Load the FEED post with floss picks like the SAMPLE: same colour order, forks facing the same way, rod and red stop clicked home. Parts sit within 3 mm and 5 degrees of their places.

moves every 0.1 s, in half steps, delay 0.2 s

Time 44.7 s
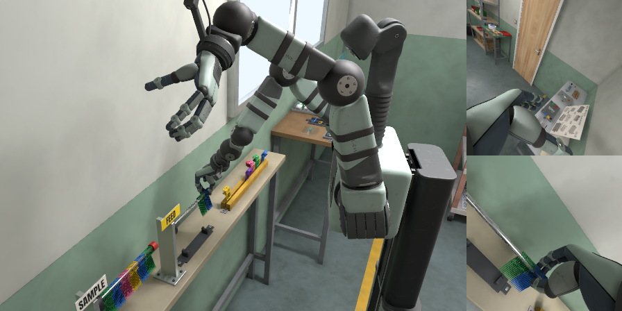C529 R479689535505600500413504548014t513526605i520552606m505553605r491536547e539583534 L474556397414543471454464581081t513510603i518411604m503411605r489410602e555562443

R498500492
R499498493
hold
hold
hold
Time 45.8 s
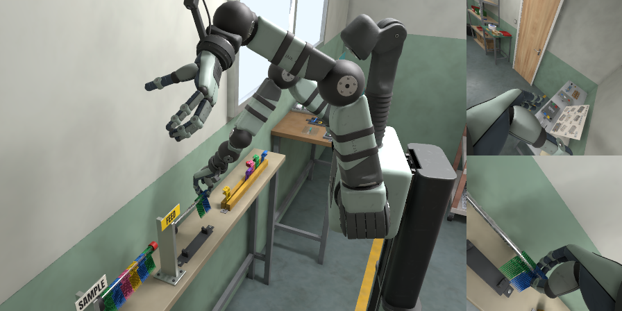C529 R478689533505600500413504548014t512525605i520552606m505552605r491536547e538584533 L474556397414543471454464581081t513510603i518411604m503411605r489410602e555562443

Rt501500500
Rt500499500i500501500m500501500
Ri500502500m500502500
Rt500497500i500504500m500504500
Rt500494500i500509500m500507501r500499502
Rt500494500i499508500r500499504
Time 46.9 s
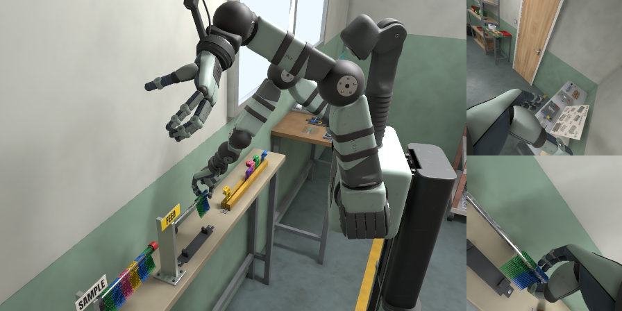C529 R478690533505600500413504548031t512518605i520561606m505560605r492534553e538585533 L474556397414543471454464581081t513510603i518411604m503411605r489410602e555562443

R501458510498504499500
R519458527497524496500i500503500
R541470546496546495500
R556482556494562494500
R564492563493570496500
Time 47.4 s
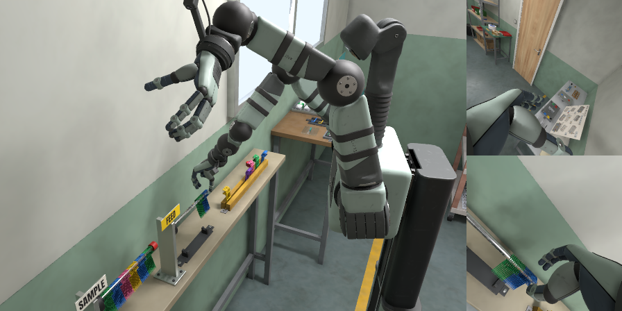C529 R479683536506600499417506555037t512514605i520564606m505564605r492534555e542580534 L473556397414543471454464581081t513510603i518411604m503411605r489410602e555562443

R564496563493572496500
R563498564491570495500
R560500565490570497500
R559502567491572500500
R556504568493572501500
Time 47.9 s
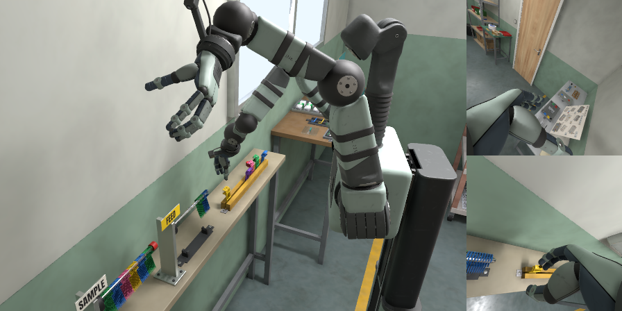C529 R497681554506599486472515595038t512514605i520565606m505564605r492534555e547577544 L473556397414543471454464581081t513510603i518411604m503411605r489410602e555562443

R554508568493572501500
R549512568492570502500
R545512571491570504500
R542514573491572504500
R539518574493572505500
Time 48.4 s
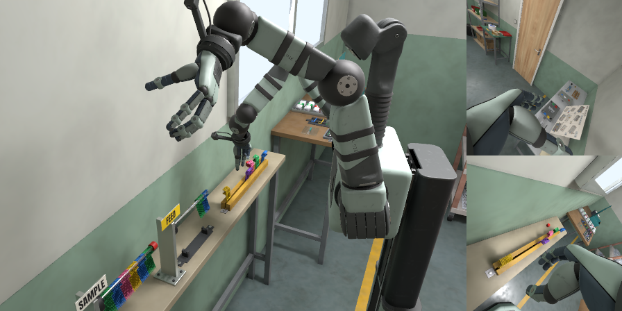C529 R510683573492597479538523589038t512514605i520565606m505564605r492534555e550579561 L474556397414543471454464581081t513510603i518411604m503411605r489410602e555562443

R536522575494570506500
R532524575496570507500
R526526576497570510500
R524528577499570511500
R523530579500570509500
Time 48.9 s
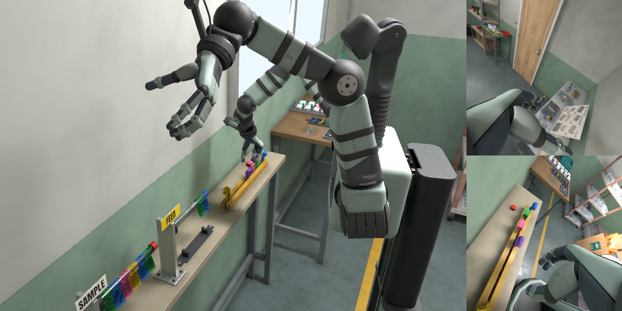C529 R519689594473595485584531544038t512514605i520565606m505564605r492534555e556588579 L474556397414543471454464581081t513510603i518411604m503411605r489410602e555562443

R520532580500570509500
R516534578501570510500
R513532576501570510500
R511526563502556508500
R507520545502540505500
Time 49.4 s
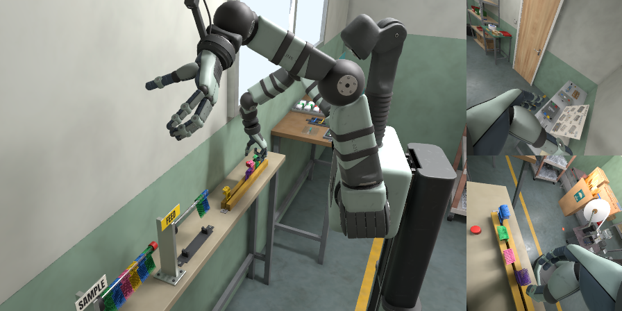C529 R524698617462592507590539482038t512514605i520565606m505564605r492534555e562601593 L474556397414543471454464581081t513510603i518411604m503411605r489410602e555562443

R505508521501522503500
hold
R502496496502500501500
hold
hold
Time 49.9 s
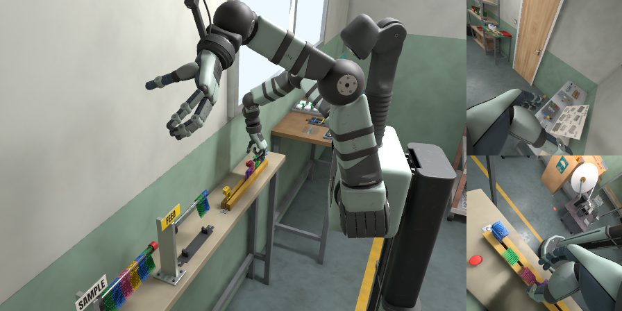C529 R525702626462591518581542459038t512514605i520565606m505564605r492534555e563605595 L474556397414543471454464581081t513510603i518411604m503411605r489410602e555562443

hold
hold
R500498496
R501496494
hold
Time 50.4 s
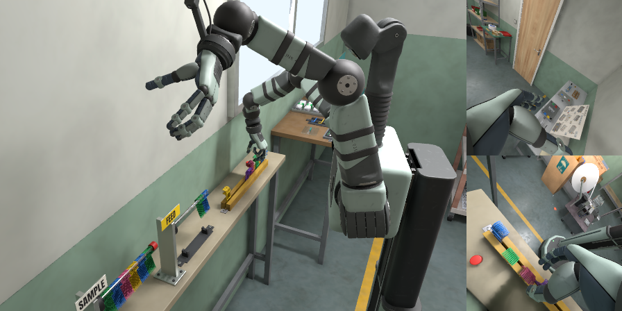C529 R525702626462591518581542460038t512514605i520565606m505564605r492534555e563605595 L474556397414543471454464581081t513510603i518411604m503411605r489410602e555562443

hold
hold
R498516499
R496534500
R493538501
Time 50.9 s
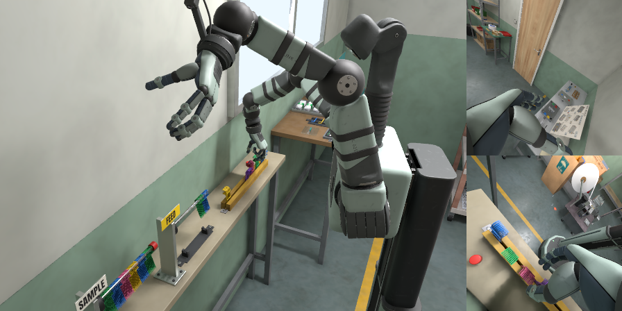C529 R525702626462591518581542460038t512514605i520565606m505564605r492534555e563605595 L474556397414543471454464581081t513510603i518411604m503411605r489410602e555562443

R493534501t500503500i500498500m500499500
R496532500
R496526500t501507499i500496499m500497499r500500499
R498514499t500502500i500498500m500498500r500500501
Rt500503500i500498500r501500500
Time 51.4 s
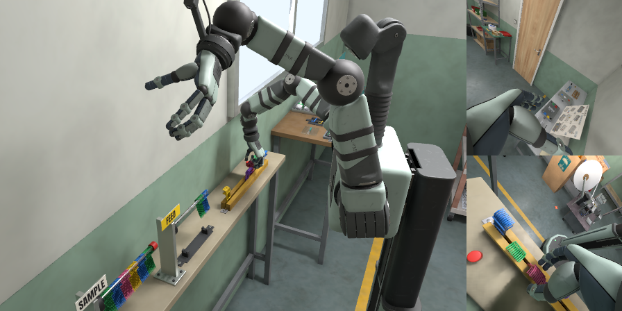C529 R523712627462591518582542460035t512516605i520563606m505564605r492534555e559612596 L474556397414543471454464581081t513510603i518411604m503411605r489410602e555562443

Rt500499500r500500501
Rt500502500
Rt500506499i500497500m500497500r500500499
Rt500502500i500497500r500500499
Rt500504500i500495500m500495500r500500499
Ri500495500m500495500r500500501
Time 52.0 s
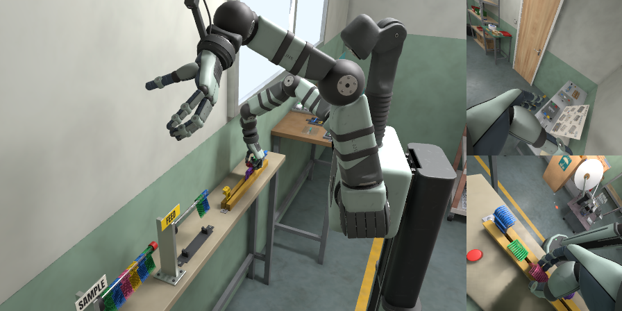C529 R523714627462591518581542460025t513522604i520559605m505560605r492534555e558614596 L474556397414543471454464581081t513510603i518411604m503411605r489410602e555562443

Rt500503500i500495500m500495500
Rt500498500i499500500m500495500
Rt500502499i499498499m500499499
Rt501508498i499496499m500499499r500500498
Rt501513497i500494499m500497499
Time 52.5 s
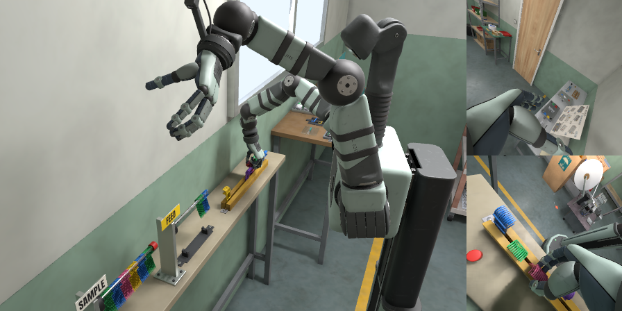C529 R523714627462591518581542460021t513521604i520556605m505555605r492534556e558614596 L474556397414543471454464581081t513510603i518411604m503411605r489410602e555562443

Rm500496498r500500497
Rt500509498i499493498m499495498
Rr500500498
Rr500500498
Rr500500498
R501494498
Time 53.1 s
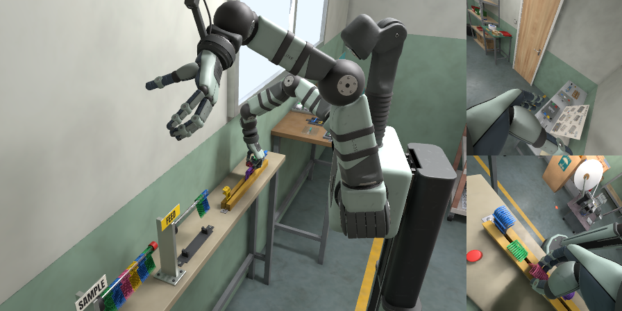C529 R523714627462591518582542460018t513525604i520555605m505555605r492534552e558614596 L474556397414543471454464581081t513510603i518411604m503411605r489410602e555562443

R499474497r500500498
R499452497
R499432493
R500422484500498500500r500501498
R501422466500482500500i500494499m500496499
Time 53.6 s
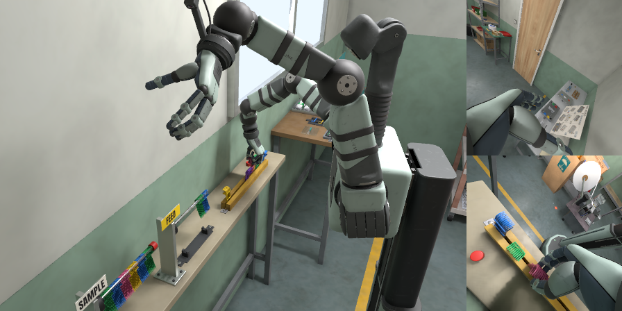C529 R522705626462591518581542460015t513526604i519554605m505554604r492534549e560608595 L474556397414543471454464581081t513510603i518411604m503411605r489410602e555562443

R500430450501464503500
R498452437502446505500t500509498r500501499
R495480431501434507500m500495499
R491492429499428506500
R489494430500426504500
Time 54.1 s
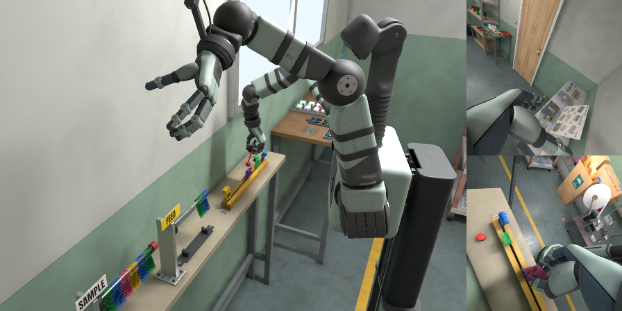C529 R521690612455589502589545494015t512526604i520553605m505554605r492536547e567594591 L474556397414543471454464581081t513510603i518411604m503411605r489410602e555562443

R484494430499426506500
R482494429497426505500
R481494430497428505500
R478494433497428505500
R474496435495426504500
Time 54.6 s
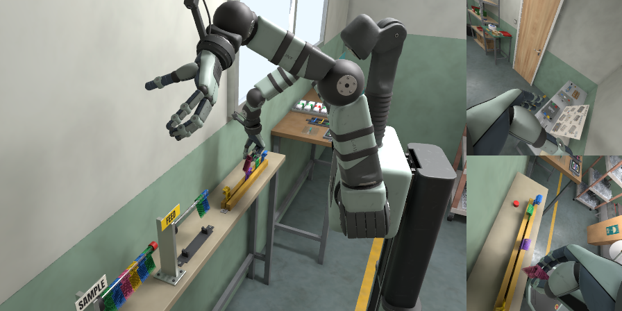C529 R516689592460586469569550551015t512526604i520553605m505554605r492536547e566587585 L474556397414543471454464581081t513510603i518411604m503411605r489410602e555562443

R471496436494426503500
R469498437494428503500t502510497
R463498438494426503500
R459498438495426502500
R459498438495428502500
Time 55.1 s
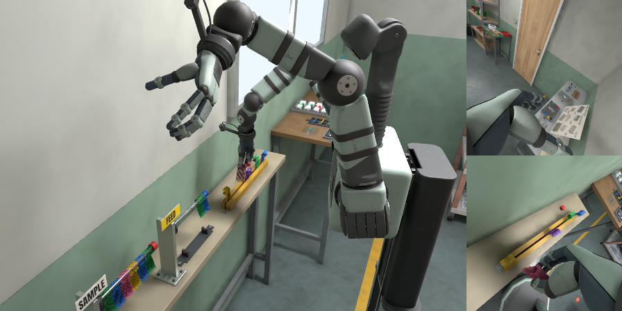C529 R509688576485583447525555580015t512526604i520553605m505554605r492536547e561584580 L474556397414543471454464581081t513510603i518411604m503411605r489410602e555562443

R453500440493426501500
R451500441494426499500
R449502440494426499500
R449502440495426497500
R448502441495426497500
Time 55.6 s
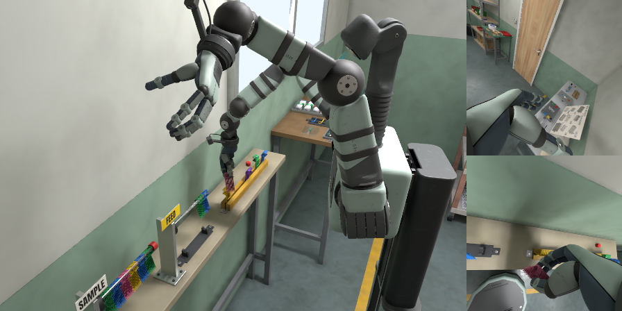C529 R496689558529579446463561570015t513526604i520553606m505554605r492536547e546586566 L474556397414543471454464581081t513510603i518411604m503411605r489410602e555562443

R447502443495430497500
R456502451496440498500
R467500464498456499500
R485498482498476499500
R498498495
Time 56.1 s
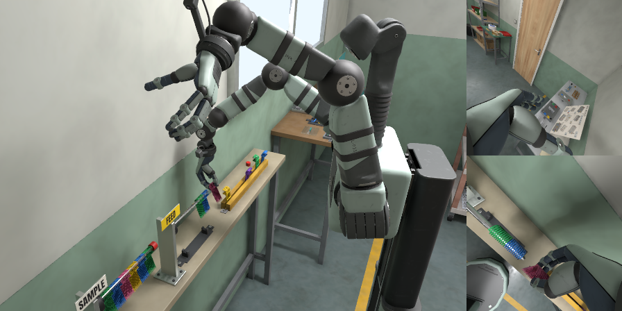C529 R484689546556577468434564538015t513526604i520553606m505554605r492536547e536592553 L473556397414543471454464581081t513510603i518411604m503411605r489410602e555562443

hold
hold
hold
hold
R502500501
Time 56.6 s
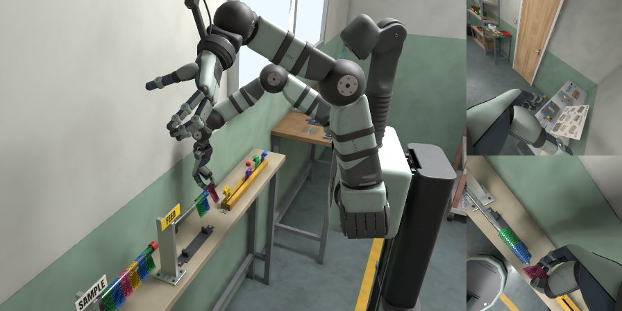C529 R483689544558576471431565533015t513526604i520553606m505554605r492536547e534594550 L474556397414543471454464581081t513510603i518411604m503411605r489410602e555562443

R503500504
hold
hold
hold
hold
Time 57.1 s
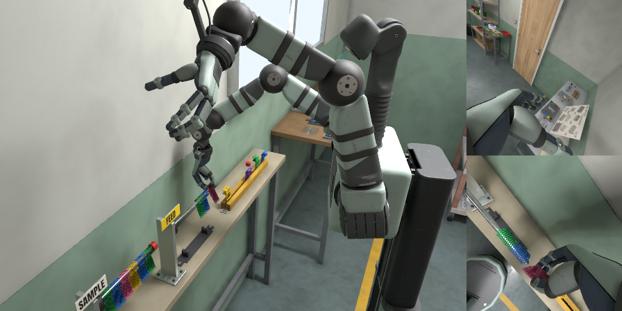C529 R483689545558576471431565533015t513526604i520553606m505554605r492536547e534594551 L474556397414543471454464581081t513510603i518411604m503411605r489410602e555562443

R505498496508502511500
R507500492513504521500
R509498491516506525500
R508498493515504522500
R505498496508502514500
R503500499
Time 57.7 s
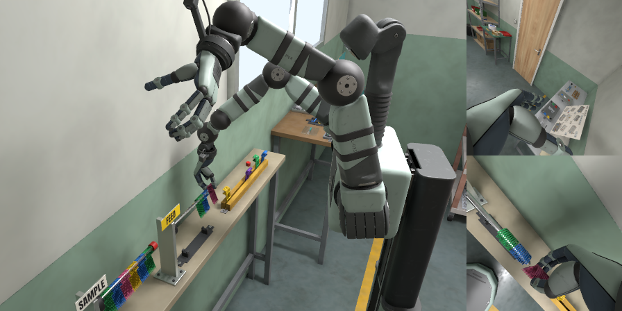C529 R483690544547585476425553540015t513526604i520553606m505554605r492536547e537589549 L474556397414543471454464581081t513510603i518411604m503411605r489410602e555562443

hold
hold
hold
hold
hold
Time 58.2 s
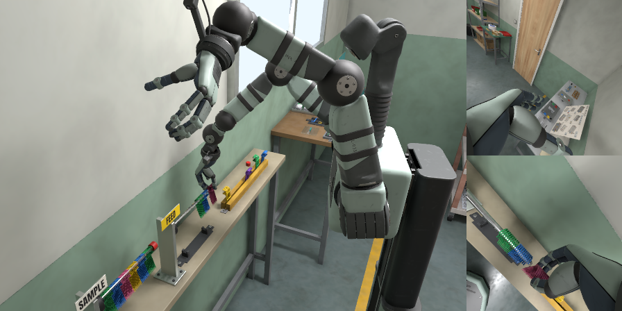C529 R484690544542588479423547542015t513526604i520553606m505554605r492536547e538587548 L473556397414543471454464581081t513510603i518411604m503411605r489410602e555562443

Rt500509497i499494498m500495498
R503500499
hold
hold
hold
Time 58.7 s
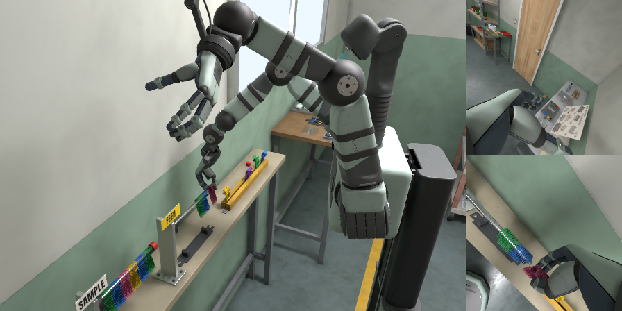C529 R484690543542588479423547542015t512526604i520553605m505554605r492536547e538587548 L474556397414543471454464581081t513510603i518411604m503411605r489410602e555562443

R502498496503502499500
R498498495
R498498492503502499500
R496498491
R496498491
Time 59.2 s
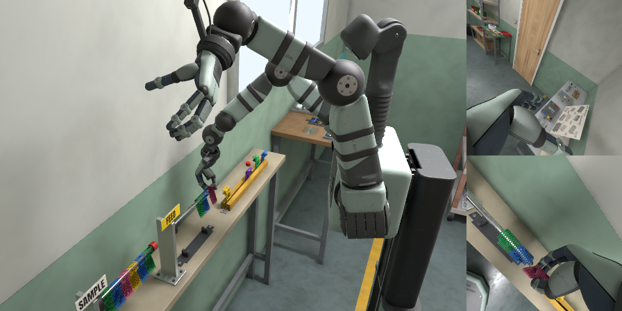C529 R483690543542588480423547544015t512526604i520552605m505554605r492536547e537588547 L474556397414543471454464581081t513510603i518411604m503411605r489410602e555562443

R497498489
R499498490
R499498490
R499498490
R499500490
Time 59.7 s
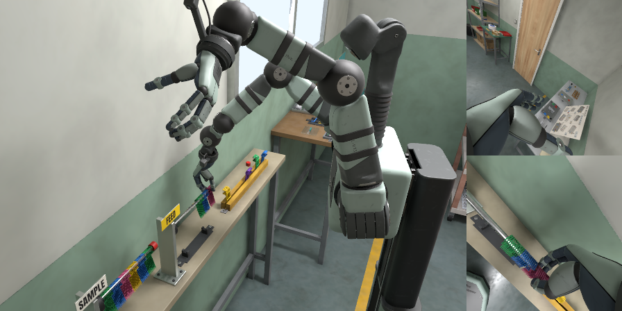C529 R482690540542588480424547545015t512526604i520552605m505554605r492536547e536588545 L474556397414543471454464581081t513510603i518411604m503411605r489410602e555562443

R498500492t502509498
R500498496
hold
hold
hold
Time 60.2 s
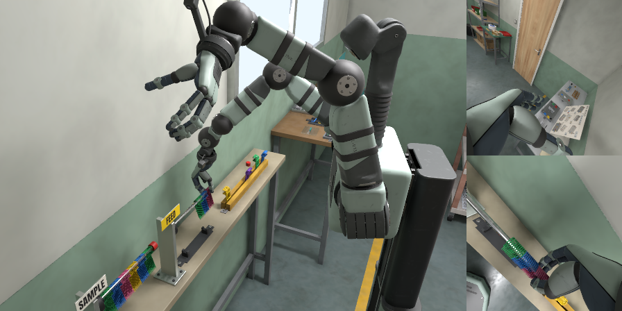C529 R481690538542588480424547545015t513526604i520553605m505553605r492536547e536589544 L474556397414543471454464581081t513510603i518411604m503411605r489410602e555562443

R493500480499500497500
R481500455
R474500440499500497500
R471498433499500497500
R471498433497500496500
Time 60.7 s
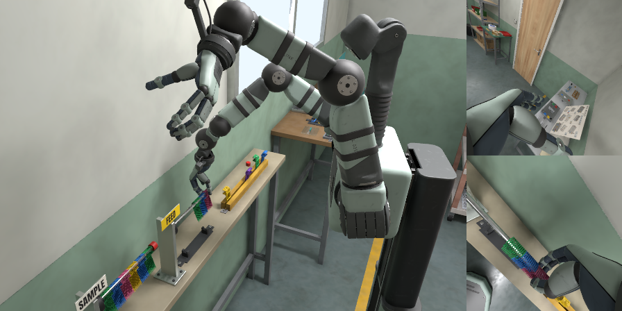C529 R479690534543588480424548544015t513526604i520553605m505554605r492536547e534590541 L474556397414543471454464581081t513510603i518411604m503411605r489410602e555562443

R471498436
R474500440499500497500
R477500446499500497500
R482498458498500499500
R489498471
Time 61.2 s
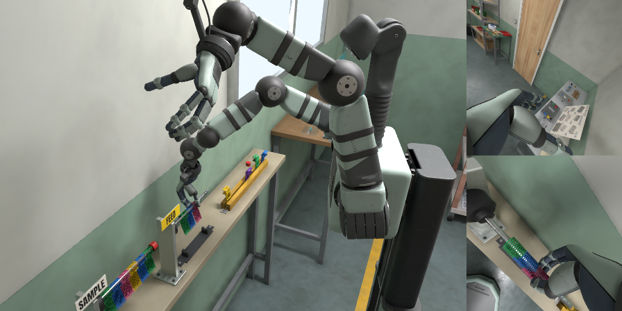C529 R469690515547586479426551544015t512526604i520553605m505554605r492536547e529600527 L474556397414543471454464581081t513510603i518411604m503411605r489410602e555562443

R494498485
hold
hold
hold
hold
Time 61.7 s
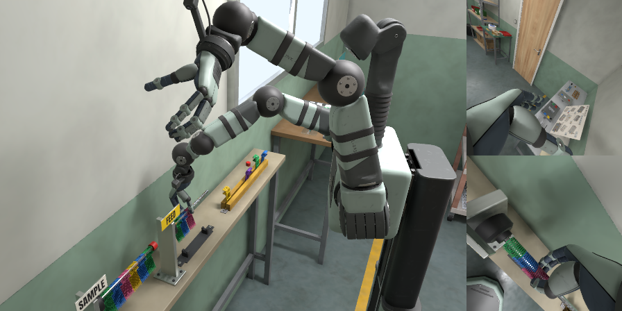C529 R467690509547586478426551543015t513526604i520553605m505554605r492536547e528603524 L474556396414543471454464581081t513510603i518411604m503411605r489410602e555562443

hold
hold
R503500504
hold
R504498502
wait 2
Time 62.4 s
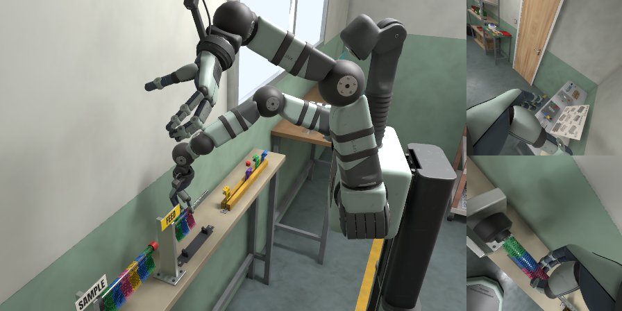C529 R467690510547586478426551543015t513526604i520553605m505553605r492536547e528603524 L474556396414543471454464581081t513510603i518411604m503411605r489410602e555562443

hold
R503498499
R501498498
R501498498
R501498498
hold
R503498499
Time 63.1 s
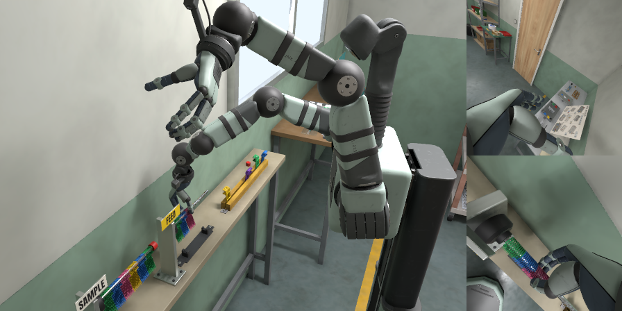C529 R466690509547586478426552543015t513526604i520553605m505553605r492536547e528603524 L474556396414543471454464581081t513510603i518411604m503411605r489410602e555562443

hold
R506498506
R508500511
R508500511497500501500
R508502511
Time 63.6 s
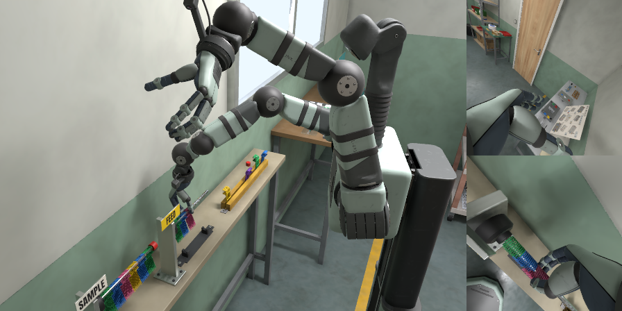C529 R466690509547586478426551543015t513526604i520553605m505553605r492536547e528603524 L473556396414543471454464581081t513510603i518411604m503411605r489410602e555562443

R504502509500500500500
R503504504t500507498i499496499m500497499
Rt500502500i500499500m500499500
R504500502t500499500i500501500m500501500
R504500502
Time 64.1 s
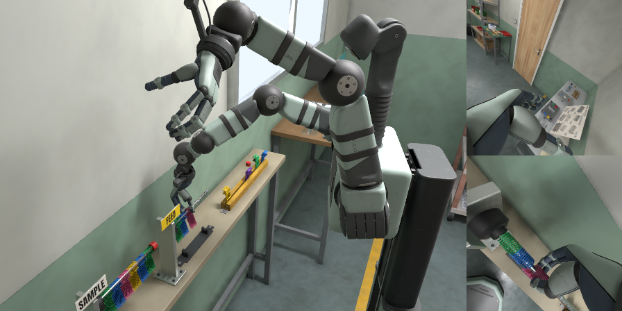C529 R467691511547586478426552543016t513525604i520553605m505554605r492536547e528602526 L474556396414543471454464581081t513510603i518411604m503411605r489410602e555562443

Rt500499500i500501500m500501500
Ri500501500m500501500
Rt500497500i500503500m500503500
Rt500495500i500506500m500506500r500499502
Rm500505500r500499504
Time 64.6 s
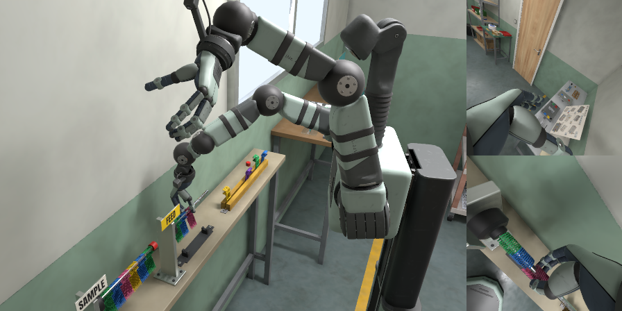C529 R467691511547586478426552543019t512524604i520555605m505555605r492536547e528602526 L474556396414543471454464581081t513510603i518411604m503411605r489410602e555562443

Rt500497500r500498505
Rr500499505
Rr500500504
R502494501t500499500i500501500m500501500r500500503
R494478506t500495500i500504500m500504500
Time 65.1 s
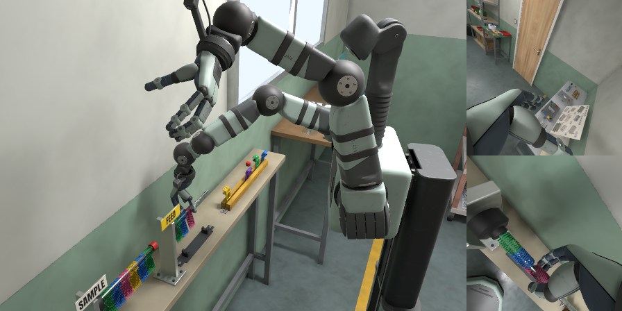C529 R467691511547586478426552543029t512519604i520560605m505560605r492534553e528602526 L474556396414543471454464581081t513510603i518411604m503411605r489410602e555562443

R490458515500502500500i500504500
R495450522500512500500
R509452530499528502500
R533468535501548503500
R554484539502566501500
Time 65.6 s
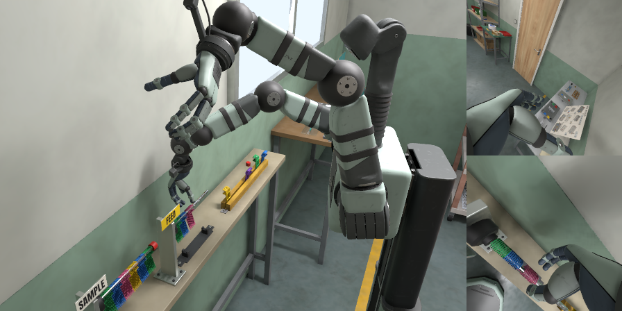C529 R465683514545586475429552548038t512514604i520564605m505564605r492534555e529600527 L473556396414543471454464581081t513510603i518411604m503411605r489410602e555562443

R562494541502572501500
R561498543501572503500
R557502541502574501500
R556502540502574501500
R552504542502572501500
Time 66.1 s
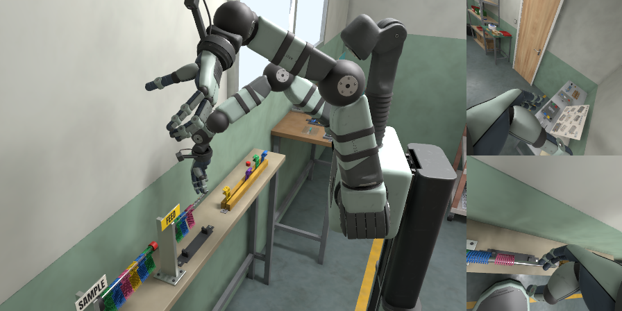C529 R478679524520587454470550581038t512514604i520564605m505564605r492534555e535588539 L474556397414543471454464581081t513510603i518411604m503411605r489410602e555562443

R549506543503574499500
R547510544503574499500
R541512546503574499500
R537516545503574499500
R533520548503574499500
